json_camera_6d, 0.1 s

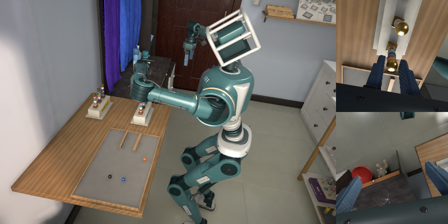R 130 -326 1520, -9 82 56, -34 50 -79, 110. L -151 -66 1362, -9 82 56, 98 16 -8, 25. Base. Camera 883, 10 -82 -57
{"right": {"position": [0.130, -0.326, 1.520], "rotation": [0.935, 0.267, -0.232, -0.341, 0.505, -0.793], "gripper": 0.110}, "left": {"position": [-0.151, -0.066, 1.362], "rotation": [0.158, -0.547, 0.822, 0.984, 0.160, -0.083], "gripper": 0.025}, "base": [0.000, 0.000, 0.000]}

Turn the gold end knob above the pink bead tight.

{"right": {"position": [0.130, -0.326, 1.521], "rotation": [0.935, 0.267, -0.232, -0.341, 0.505, -0.793], "gripper": 0.110}, "left": {"position": [-0.151, -0.066, 1.362], "rotation": [0.157, -0.546, 0.823, 0.984, 0.159, -0.083], "gripper": 0.019}, "base": [0.000, 0.000, 0.000]}
